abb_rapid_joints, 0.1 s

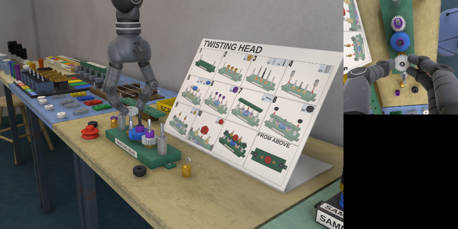R joints 124 13 -111 117 -64 23 15, 602 73 106, 0 0 -100, -100 4 0, 25, tips 0 -23 176, 15 24 178, -15 24 178. Torso joints 467. Base. Camera 316 -657 334, 46 83 -31, 88 -48 0
MoveAbsJ [123.7,13.0,-111.4,117.0,-63.8,23.0,15.4], vmax, fine, tool0;
g_MoveTo 24.8;
Set_thumb [0.0,-23.1,176.1];
Set_index [15.2,24.1,177.8];
Set_middle [-15.2,24.2,177.9];
Set_torso [467.4];
Set_base [0.0,0.0,0.0];

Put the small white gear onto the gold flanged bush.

MoveAbsJ [123.2,12.9,-111.6,117.1,-63.7,22.4,15.5], vmax, fine, tool0;
g_MoveTo 10.3;
Set_thumb [0.0,-12.5,172.7];
Set_index [15.2,17.0,175.7];
Set_middle [-15.2,16.0,175.4];
